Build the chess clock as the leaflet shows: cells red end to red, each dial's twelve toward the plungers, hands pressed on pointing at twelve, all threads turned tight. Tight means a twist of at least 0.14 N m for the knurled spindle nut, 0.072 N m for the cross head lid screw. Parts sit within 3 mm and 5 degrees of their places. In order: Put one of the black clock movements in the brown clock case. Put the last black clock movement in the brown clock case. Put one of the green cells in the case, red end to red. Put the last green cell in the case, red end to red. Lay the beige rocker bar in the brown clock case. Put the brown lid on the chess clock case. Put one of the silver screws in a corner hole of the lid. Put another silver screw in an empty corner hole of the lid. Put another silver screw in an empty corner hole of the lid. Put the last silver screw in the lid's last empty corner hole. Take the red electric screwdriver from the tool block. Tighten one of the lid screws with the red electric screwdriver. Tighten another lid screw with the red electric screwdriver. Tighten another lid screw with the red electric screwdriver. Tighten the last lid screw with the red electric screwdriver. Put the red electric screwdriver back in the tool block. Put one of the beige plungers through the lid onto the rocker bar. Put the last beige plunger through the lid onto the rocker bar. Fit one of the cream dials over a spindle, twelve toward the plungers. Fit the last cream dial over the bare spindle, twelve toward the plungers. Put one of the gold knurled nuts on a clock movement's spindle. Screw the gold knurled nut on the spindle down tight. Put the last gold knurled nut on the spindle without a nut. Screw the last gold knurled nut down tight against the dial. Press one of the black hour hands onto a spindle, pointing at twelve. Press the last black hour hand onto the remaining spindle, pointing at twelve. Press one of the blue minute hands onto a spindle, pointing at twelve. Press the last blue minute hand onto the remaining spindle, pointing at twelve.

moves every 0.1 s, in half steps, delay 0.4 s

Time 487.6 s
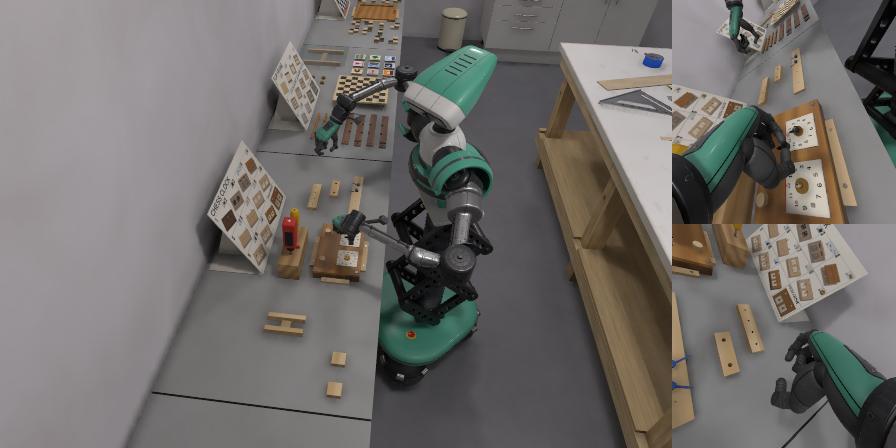C543 R488789665500600500420500440016t517525607i517569608m506543574r490541566l478539560e569741737 L509803546498600508523508403002t518467606i518443608m507457569r490459561l479460556e588758485

L500500500498500501500
hold
hold
hold
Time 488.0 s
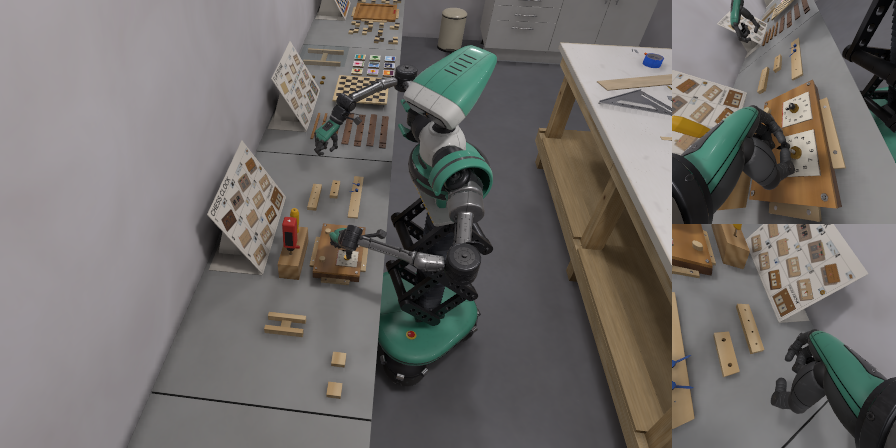C543 R488789665500600500420500440016t517525607i517569608m506543574r490541566l478539560e569741737 L508806541499600508524508403002t517467606i518443608m507457569r490459561l479460555e589757485

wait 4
L501504497500494500500
L501508494500490500500
L502510496
L502510499500496500500
L500512500
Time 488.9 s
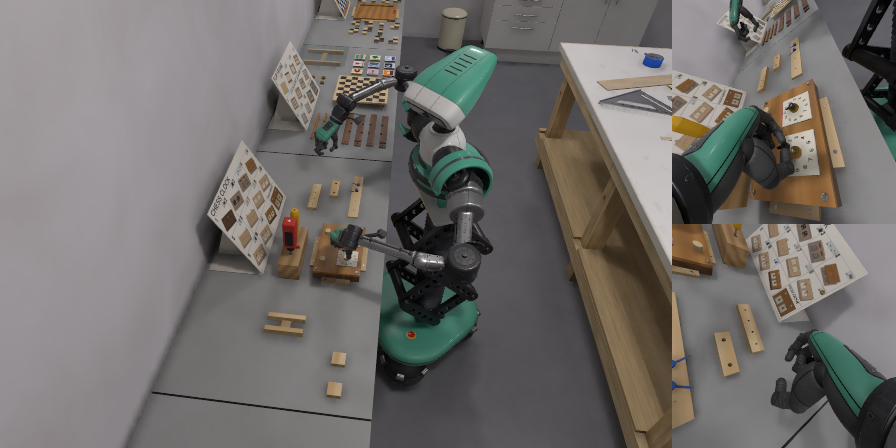C543 R488789665500600500420500440016t517525607i517569608m506543574r490541566l478539560e569741737 L508806542498600507524508403002t517467606i518443608m507457569r490459561l479460555e590757485

L500512500
L500512500
L502510499
L502506499
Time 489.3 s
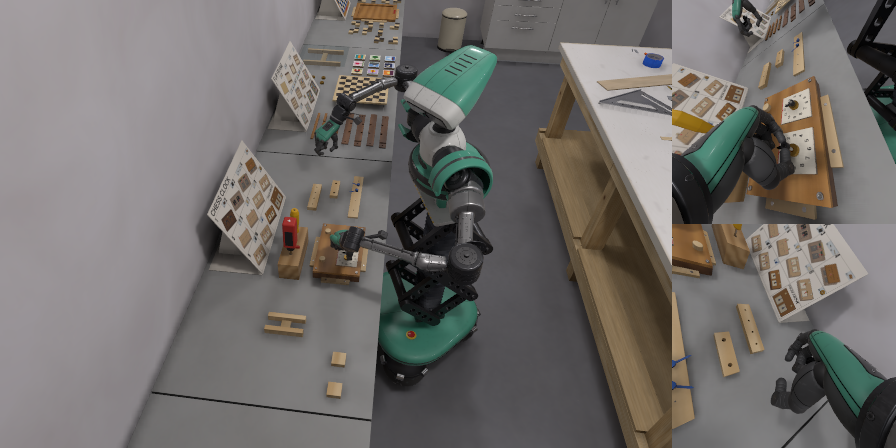C543 R488789665500600500420500440016t517525607i517569608m506543574r490541566l478539560e569741737 L508808541498600507529507404002t517467606i518443608m507457569r490459561l479460555e591757485

hold
L500502500
hold
hold
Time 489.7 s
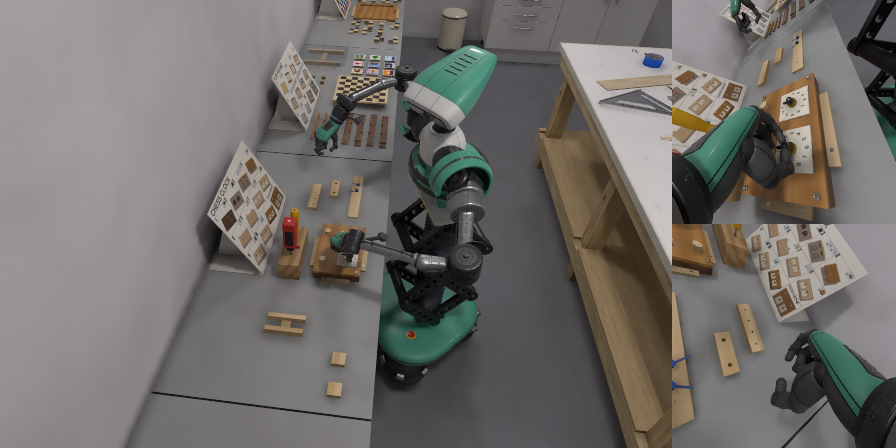C543 R488789665500600500420500440016t517525607i517569608m506543574r490541566l478539560e569741737 L508810541498600507529508404002t517467606i518443608m507457569r490459561l479460555e591757485

hold
L502490499
L502482499
L500476500
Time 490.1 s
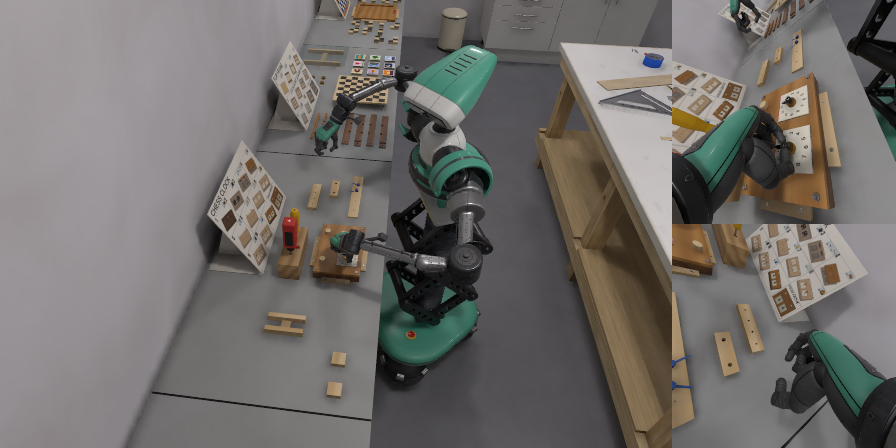C543 R488789665500600500420500440016t517525607i517569608m506543574r490541566l478539560e569741737 L508810541498600507529507404002t517467606i518443608m507457569r490459561l479460555e591757485

L500478500
L500486500
L500494500
hold
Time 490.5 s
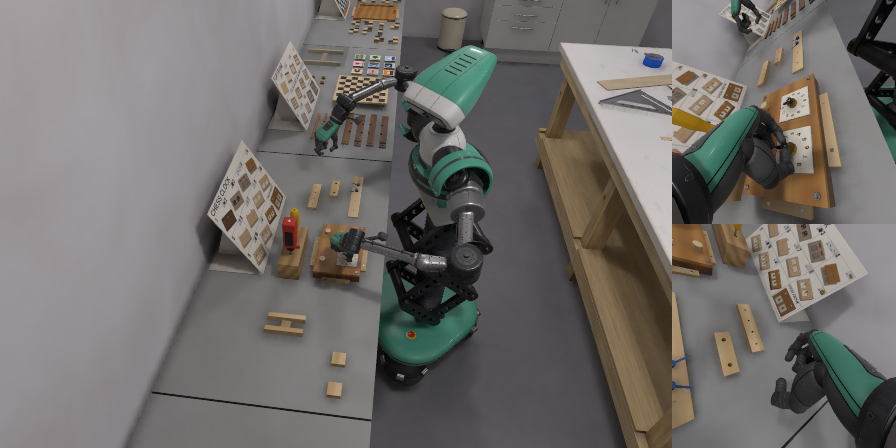C543 R488789665500600500420500440016t517525607i517569608m506543574r490541566l478539560e569741737 L508808541498600507529507404002t517467606i518443608m507457569r490459561l479460555e591756484

hold
hold
hold
hold
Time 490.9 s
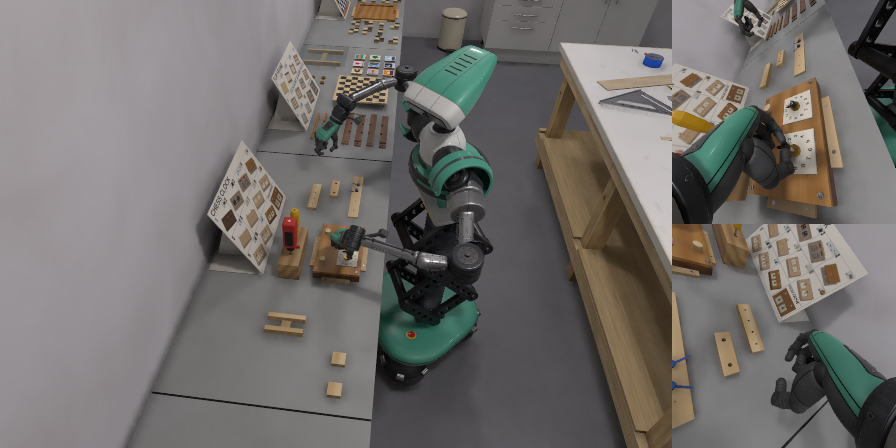C543 R488789665500600500420500440016t517525607i517569608m506543574r490541566l478539560e569741737 L508806541498600507529507404002t517467606i518443608m507457569r490459561l479460555e591756484

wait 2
L500504500502498499500
L499508498504494495500
L499512498
L498510501
L500510500
L500510500
L500512500
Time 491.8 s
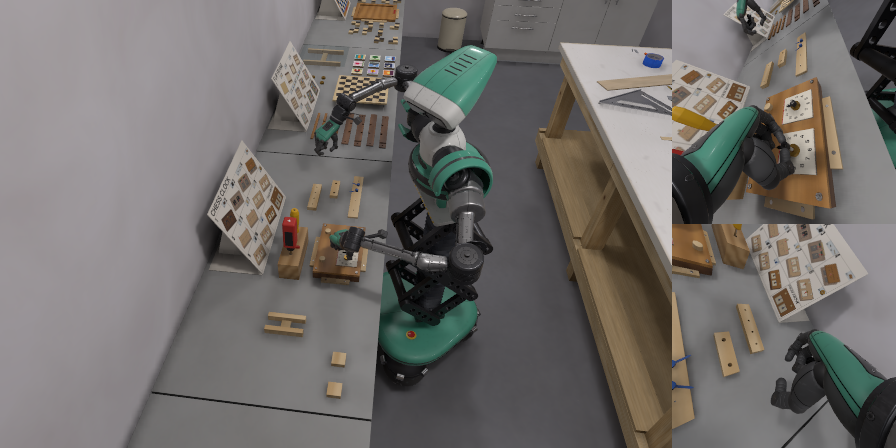C543 R488789665500600500420500440016t517525607i517569608m506543574r490541566l478539560e569741737 L508808541500600509531509405002t517467606i518443608m507457569r490459561l479460555e591756485

L500512500
hold
hold
hold
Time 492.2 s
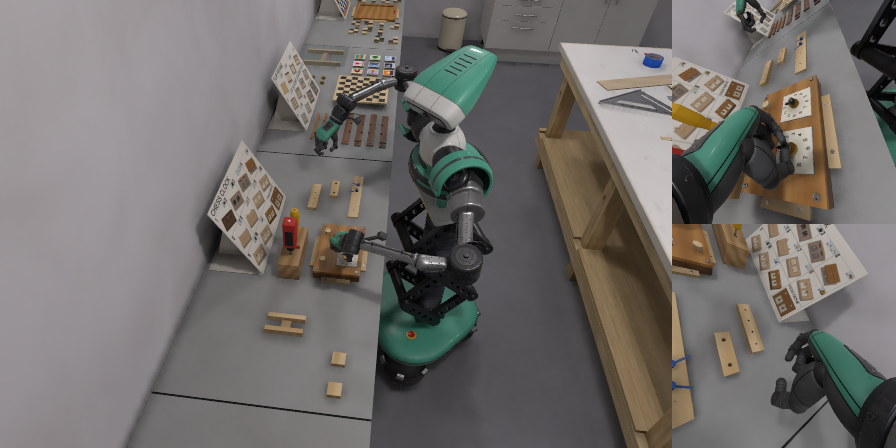C543 R488789665500600500420500440016t517525607i517569608m506543574r490541566l478539560e569741737 L508810541500600509531508405002t517467606i518443608m507457569r490459561l479460555e591757485

hold
hold
hold
hold
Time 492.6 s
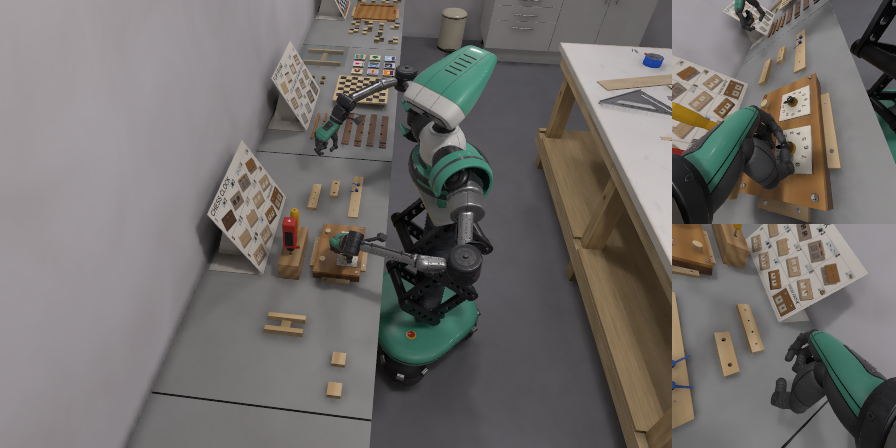C543 R488789665500600500420500440016t517525607i517569608m506543574r490541566l478539560e569741737 L508811541500600509531508405002t517467606i518443608m507457569r490459561l479460555e591757485

L501500497
hold
hold
L502492499
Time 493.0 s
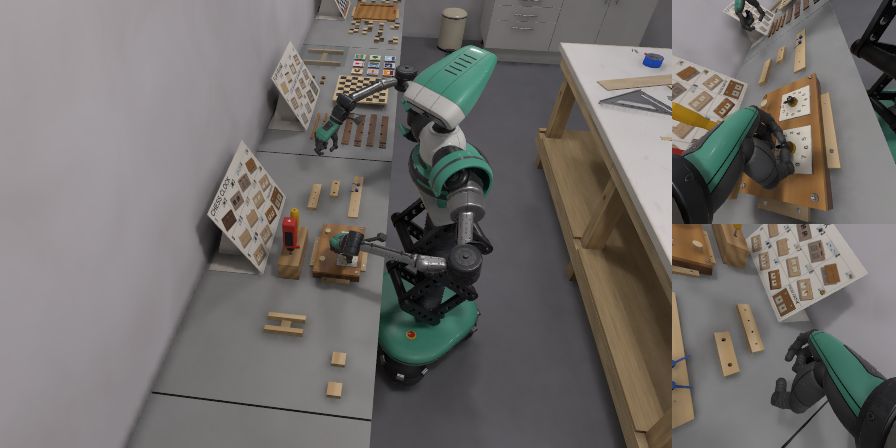C543 R488789665500600500420500440016t517525607i517569608m506543574r490541566l478539560e569741737 L508811541500600509531508405002t517467606i518443608m507457569r490459561l479460555e591757485

L502482499
L502476499
L500478500
L501486502
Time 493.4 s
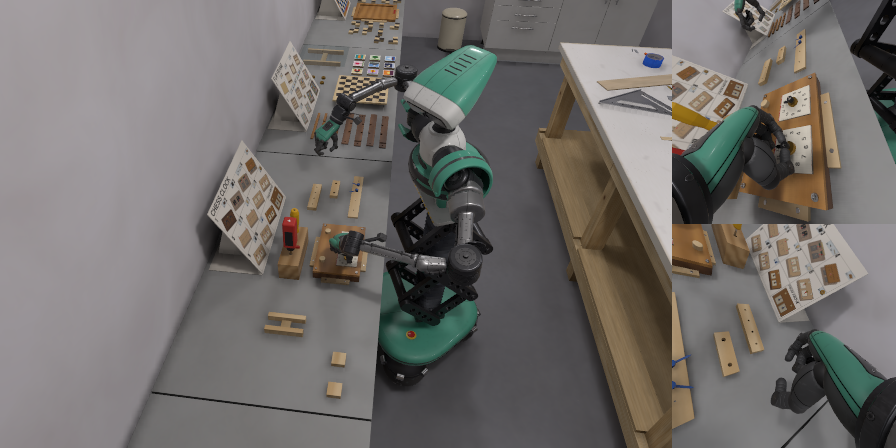C543 R488789665500600500420500440016t517525607i517569608m506543574r490541566l478539560e569741737 L508810541500600509531508405002t517467606i518443608m507457569r490459561l479460555e591757485

hold
L500498500
hold
hold
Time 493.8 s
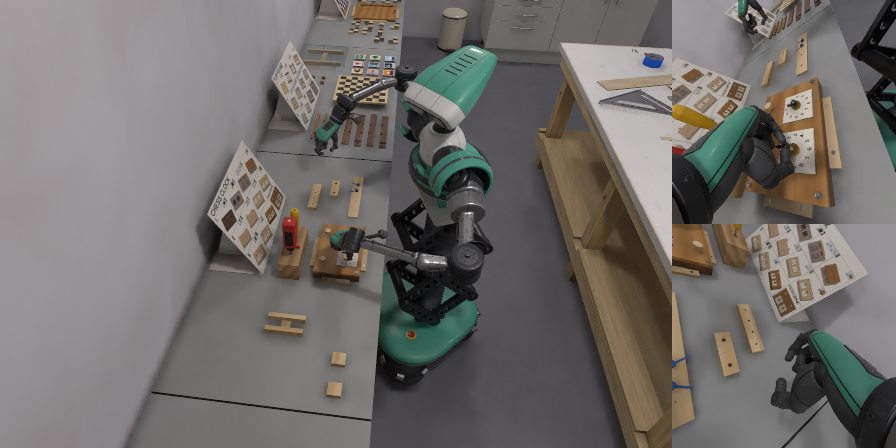C543 R488789665500600500420500440016t517525607i517569608m506543574r490541566l478539560e569741737 L508806541500600509531508405002t517467606i518443608m507457569r490459561l479460555e591756484

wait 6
L498502501497498495500
L498504501492498491500
L497506502489498486500
L498508504485500483500
L498508504486500485500
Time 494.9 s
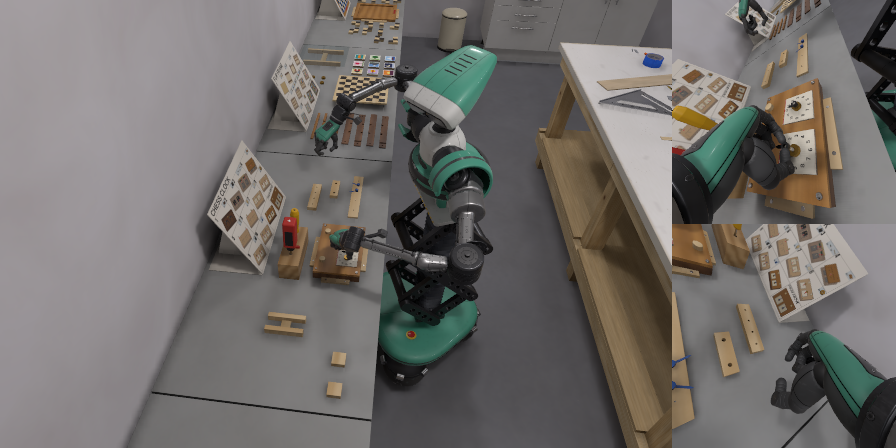C543 R488789665500600500420500440016t517525607i517569608m506543574r490541566l478539560e569741737 L508806541501600508532507405002t517467606i518443608m507457569r490459561l479460555e591756485

L498506504490500487500
L498506501493500493500
L500508500
L500510500
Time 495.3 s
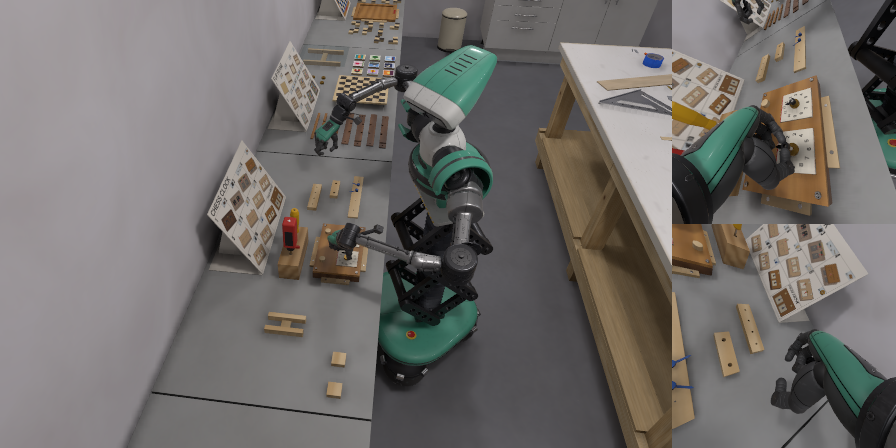C543 R488789665500600500420500440016t517525607i517569608m506543574r490541566l478539560e569741737 L508808541510599500532497405002t517467606i518443608m507457569r490459561l479460555e585759486

L500510500
L500512500
L500512500
L500508500
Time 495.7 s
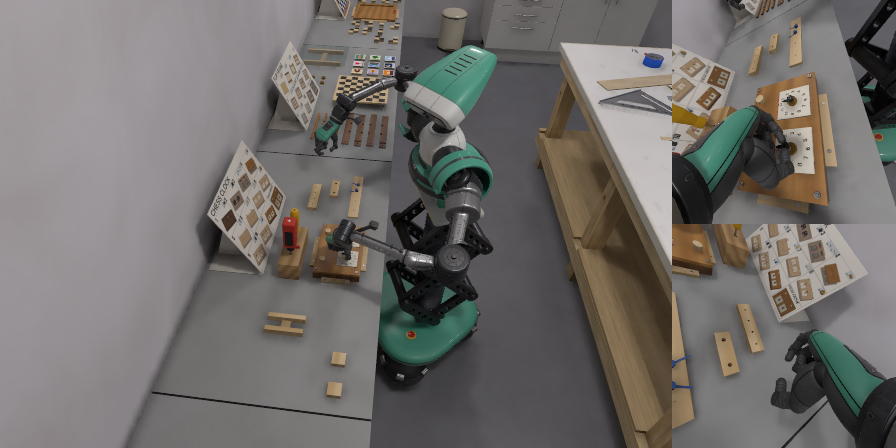C543 R488789665500600500420500440016t517525607i517569608m506543574r490541566l478539560e569741737 L508809541515599496532491406002t517467606i518443608m507457569r490459561l479460555e583760487

hold
hold
hold
hold
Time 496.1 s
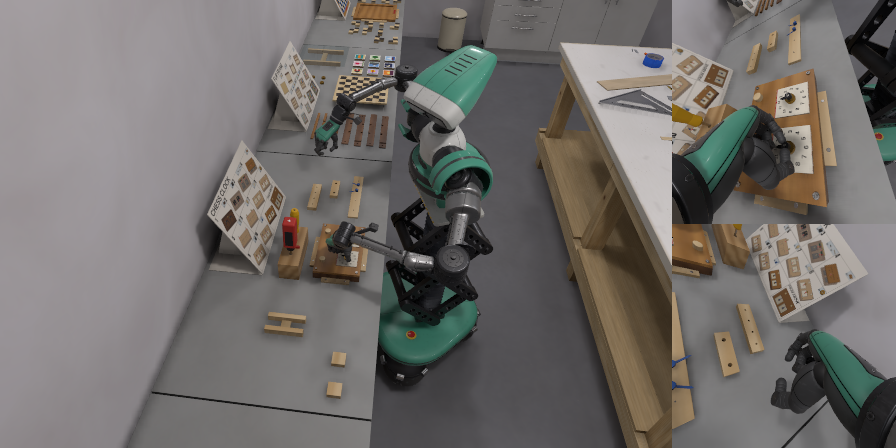C543 R488789665500600500420500440016t517525607i517569608m506543574r490541566l478539560e569741737 L508811541515599496532492406002t517467606i519443608m507457569r490459561l479460555e583761487

Li500501500
L500500500i500501500
L500500500503500505500t500501500i500499500
L500500500506500510500t500502501i500498500
L503498501512498516500t500503500i500497500
L502496499514498519500t500503500
L503496498511500519500
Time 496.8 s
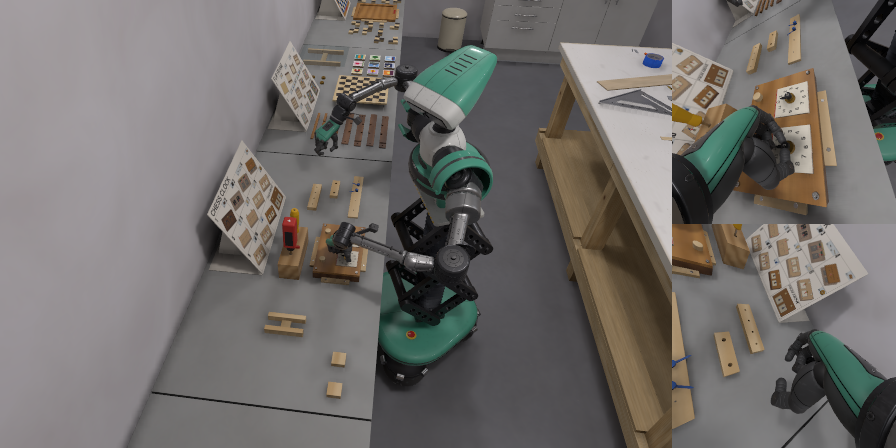C543 R488789665500600500420500440016t517525607i517569608m506543574r490541566l478539560e569741737 L508811541513599497532493406002t517467606i518443608m507457569r490459561l479460555e583760487

L502498499508500514500t501500500i499497499m500500502r500500502l500500502
L500500500504500507500t500498500m500500503r500501503
L500500500i500504500m500500505r500501504l500501504
L500500500500502500500t500495500i501504500
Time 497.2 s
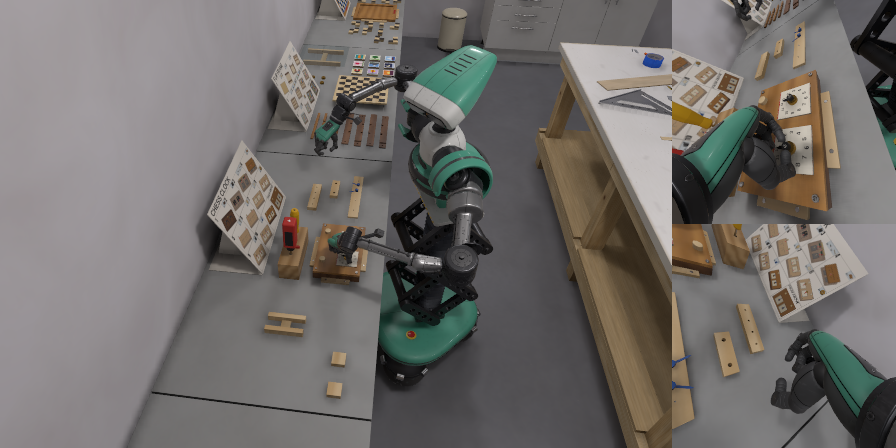C543 R488789665500600500420500440016t517525607i517569608m506543574r490541566l478539560e569741737 L508811541500600506533505406007t517471606i518440608m507457569r490459561l479460555e590758485

Li500505500
Lt500497500i500502500
Lt500500499i500502499m500499499l500499499
L501500502500498500500m500500497r500500498l501499498
